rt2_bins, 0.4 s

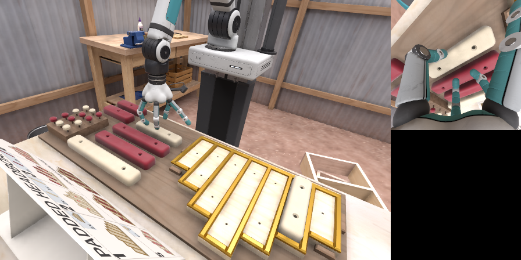R 468 -20 86, 0 1 -100, 100 1 0, 66, tips 0 -41 146, 112 -37 129, 24 33 147, -24 33 147, -113 -37 129. Base. Camera 961 424 474, -73 -41 -54, -54 84 9

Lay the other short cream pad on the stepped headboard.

0 128 126 125 128 128 126 149 128 128 128 128 128 128 128 128 128 128 128 128 128 128 128 128 128 128
